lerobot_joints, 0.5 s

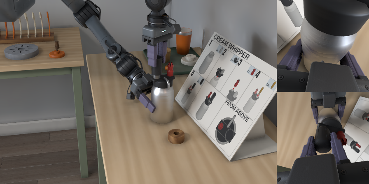R joints 105 15 -114 86 -71 16 23, 526 -78 1077, 0 0 -100, 68 74 0, 34. L joints 35 25 -77 84 3 -13 46, 546 -67 907, 61 -69 -40, -75 -66 0, 78. Torso joints 607. Base. Camera 492 -1244 1549, -2 89 -45, 100 2 0
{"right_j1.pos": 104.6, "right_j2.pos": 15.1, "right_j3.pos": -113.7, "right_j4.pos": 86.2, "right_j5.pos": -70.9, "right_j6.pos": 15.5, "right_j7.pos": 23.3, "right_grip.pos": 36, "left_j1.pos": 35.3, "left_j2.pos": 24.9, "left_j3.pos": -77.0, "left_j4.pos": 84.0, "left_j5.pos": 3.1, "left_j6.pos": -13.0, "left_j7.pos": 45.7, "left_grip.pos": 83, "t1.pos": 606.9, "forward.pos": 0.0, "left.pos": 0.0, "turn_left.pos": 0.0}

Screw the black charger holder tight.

{"right_j1.pos": 104.3, "right_j2.pos": 15.0, "right_j3.pos": -113.3, "right_j4.pos": 85.7, "right_j5.pos": -71.7, "right_j6.pos": 15.7, "right_j7.pos": 87.5, "right_grip.pos": 30, "left_j1.pos": 35.4, "left_j2.pos": 24.9, "left_j3.pos": -77.0, "left_j4.pos": 84.2, "left_j5.pos": 2.9, "left_j6.pos": -13.3, "left_j7.pos": 45.7, "left_grip.pos": 73, "t1.pos": 606.0, "forward.pos": 0.0, "left.pos": 0.1, "turn_left.pos": 0.0}
